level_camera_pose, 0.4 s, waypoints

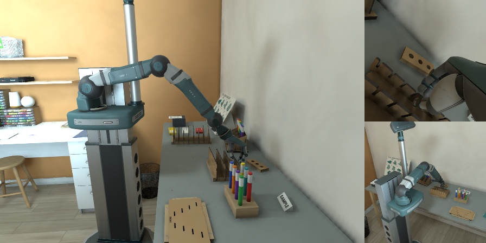R 261 477 1032, 0 100 -6, 100 0 2, 12, tips 15 33 125, 21 60 125, 4 60 125. Base. Camera 534, -1 26 97, 100 2 0
R565619508500600494600500502012t500500500i500500500m500500500 B500500500

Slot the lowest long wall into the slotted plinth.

R565621508500600494600500502000t500509500i500491500m500492500
